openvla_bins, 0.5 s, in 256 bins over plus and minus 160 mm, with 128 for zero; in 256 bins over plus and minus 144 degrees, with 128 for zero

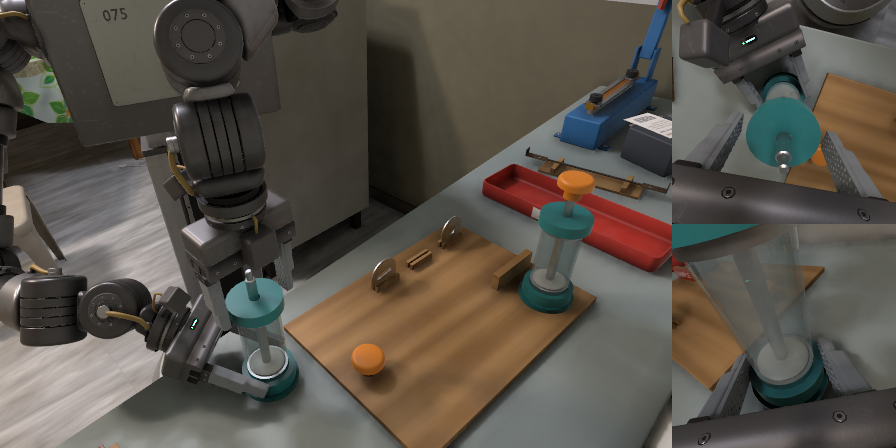R -92 186 637, 92 37 7, -18 58 -80, 67. L -96 87 567, 6 81 58, 73 -43 53, 80. Camera 544, -5 -81 -58

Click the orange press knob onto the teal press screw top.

128 128 128 128 128 128 141 129 99 108 126 125 126 185
